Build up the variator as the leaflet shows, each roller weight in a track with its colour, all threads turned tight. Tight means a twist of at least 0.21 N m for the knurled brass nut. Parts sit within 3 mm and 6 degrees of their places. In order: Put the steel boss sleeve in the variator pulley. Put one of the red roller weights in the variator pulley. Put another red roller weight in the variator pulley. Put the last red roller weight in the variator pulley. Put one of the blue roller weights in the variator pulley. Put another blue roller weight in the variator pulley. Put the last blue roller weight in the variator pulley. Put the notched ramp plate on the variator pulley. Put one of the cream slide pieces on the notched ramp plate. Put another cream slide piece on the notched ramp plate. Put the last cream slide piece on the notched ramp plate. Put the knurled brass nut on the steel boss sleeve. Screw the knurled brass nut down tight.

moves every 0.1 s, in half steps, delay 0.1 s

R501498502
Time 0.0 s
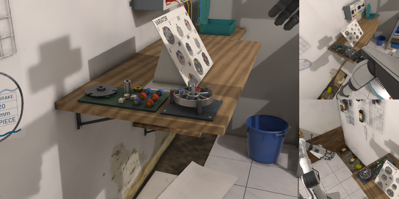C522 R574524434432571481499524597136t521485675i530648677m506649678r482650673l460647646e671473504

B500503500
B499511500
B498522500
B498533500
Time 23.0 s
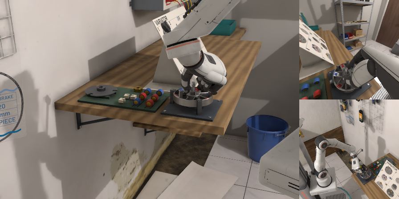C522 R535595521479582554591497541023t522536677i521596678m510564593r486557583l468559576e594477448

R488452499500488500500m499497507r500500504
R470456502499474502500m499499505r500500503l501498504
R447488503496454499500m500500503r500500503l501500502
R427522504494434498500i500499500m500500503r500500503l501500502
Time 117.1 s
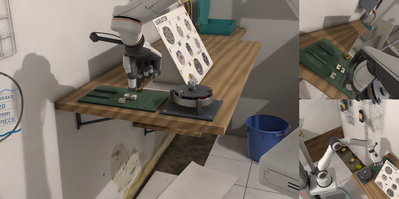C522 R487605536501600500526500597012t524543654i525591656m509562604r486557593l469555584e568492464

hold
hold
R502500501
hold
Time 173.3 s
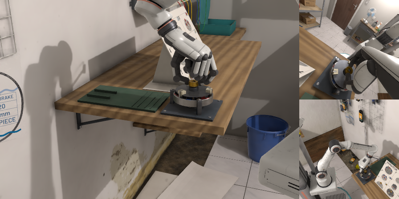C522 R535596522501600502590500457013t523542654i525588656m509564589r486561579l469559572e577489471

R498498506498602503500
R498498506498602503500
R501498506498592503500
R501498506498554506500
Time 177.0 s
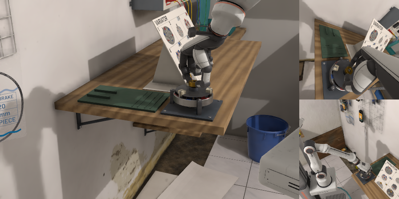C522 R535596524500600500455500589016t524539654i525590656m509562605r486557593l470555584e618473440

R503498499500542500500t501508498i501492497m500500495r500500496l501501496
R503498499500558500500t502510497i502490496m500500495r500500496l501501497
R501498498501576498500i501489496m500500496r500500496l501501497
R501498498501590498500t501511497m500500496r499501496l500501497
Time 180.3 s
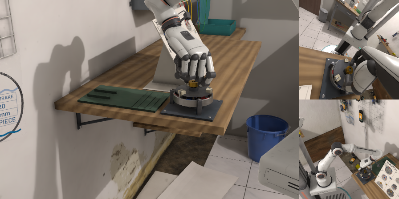C522 R534596523499600500574501433022t523537654i524597656m509562598r486557587l469556579e578492479

R504498498501384498500r500500503l500500502
R504498501501386498500r500500503l500500502
R504498501501384498500r500500503l500500502
R504498501501384498500r500500503l501500503
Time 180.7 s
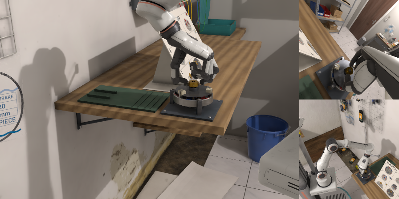C522 R535596523499600499599501514021t523537654i524596656m509561605r486557591l469556582e580486466

R504498501503384499500m499500501
R504498501502388501500
R503498499502390501500
R503498499502396501500
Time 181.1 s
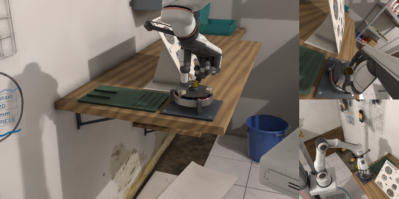C522 R535596523500600499553500585021t523537654i524596656m508561605r486557593l470556584e596477453

R504498498501400503500
R503498499501406503500
R501498498501418503500t501505500i501495500
R501500498501438503500
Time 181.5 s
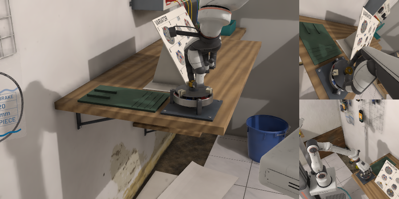C522 R535596524501600500481501598021t523537654i524596656m508561605r486557593l470556584e614473443

R500498500501454503500i501495500
R502496501501476503500t500497500i500495500
Ri500495500
R502498501501502503500t500499500i500499500
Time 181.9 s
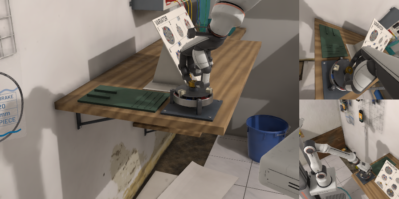C522 R535596524501600500454500589016t524539654i525590657m508561605r486557593l470556584e618473440

R501500498499508502500t500505499i500496498m500501498r500501498l500500499
R502500497500526500500t500510497i501492496m501500495r500500496l500500496
R503500499500544500500t501511496i502490495r500500496l501501496
R503498499500560500500t501509497m500500495r500500496l501501496
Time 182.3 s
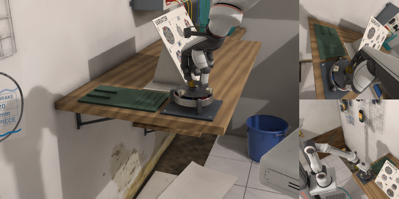C522 R535596524500600500472500596012t524542654i525589656m509561601r486557590l470556581e617473441

R503498499500578500500t502510497i502489496m500500495r500500496l501501497
R501498498501592498500m500500496r500501496l500501497
R501498498501598498500m500500496r500501496l500501497
R500498500499602497500t501511496m500500496r499501496l500501497
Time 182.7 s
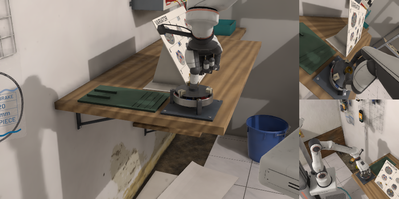C522 R535596523499600500528500596012t524541654i525588657m509561596r486558585l470558577e609474446

R500498500499602497500m500500496r499501496l500501497
R498500499498602499500m500501496l500501497
R498498499498600499500r500502498
R498498499496604499500m500502498r500502498
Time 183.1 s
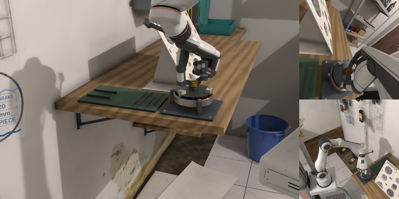C522 R535596523499600502588500548013t523541654i525588657m509562590r486559581l469559573e589479456

R497500501497602501500
R497498501497602501500
R496498502497602501500
R498498503498602503500
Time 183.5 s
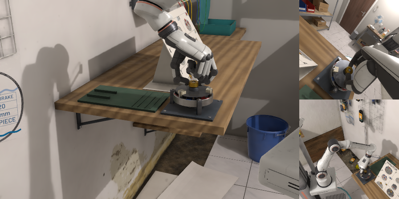C522 R535597522501600501596500472013t523542654i525588657m509564589r486560580l469559573e578488469

R498498503498602503500
R498498503498602503500
R497498505498604503500
R499498504499586504500
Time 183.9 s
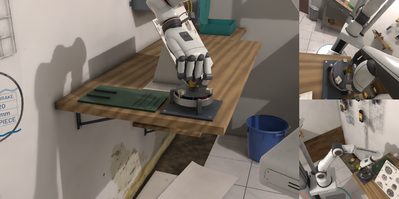C522 R534597523502600501548500412013t524542654i525589657m509564589r486560580l469559573e578493480

R499498504499546504500
hold
hold
Rt502508498i501490496r500501499
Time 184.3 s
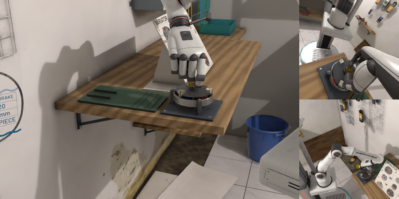C522 R534597523501600500519499402013t524542654i525589657m509564589r486560580l469559573e583492482

Rt501503499i501496498
R501498503501498503500t500499500i501500500r500499500
R501498503501496503500i500501500r500499500
R501498503501484503500t499498500i499501500
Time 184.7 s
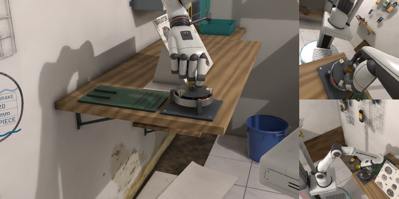C522 R534597523501600500520500402015t524541654i526591657m509564589r486560580l469559572e583491482

R502498501502466501500t499498500i499501500
R503498499500432500500t499495500i500504499m500500501r500500501l500500501
R504500498500402500500t500497500i500505499m500499507r500499502l500499502
R502500497500388500500m500497510r500498508l501497507
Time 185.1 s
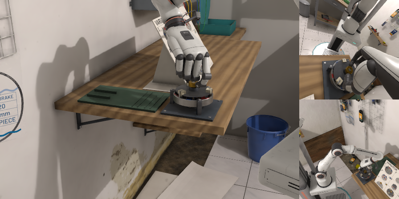C522 R534596523499600500555500416020t523538654i525595657m509564590r486559580l469559573e580492481

R504498498501384498500i499501500m500498511r500499506l501498504
R506498499501384498500m500500508r500499504l501498507
R506498499501384498500i500499500m500501505r500500503l501499506
R504498501501384498500
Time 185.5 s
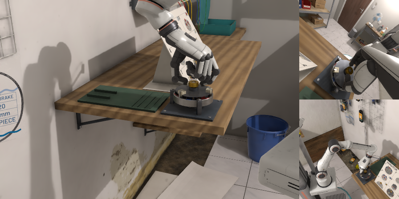C522 R535597523499600500599501489021t524537654i524597657m509562603r486557587l470556581e578488470

R504498501501386498500m500500502r499500503
R504498501501384498500r499500503l500500501
R503498499500384500500r500500503
R503498499500388500500r500500503
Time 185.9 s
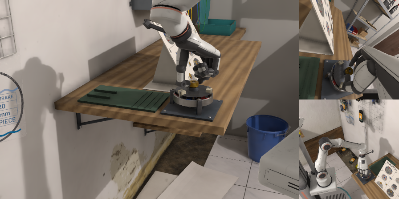C522 R535597523500600499573500568021t524537654i524596657m509562605r486557592l470555584e590479456

R503498499502392501500
R503500499501398503500
R501500498501402503500
R500498500501414503500t500504501i500495500
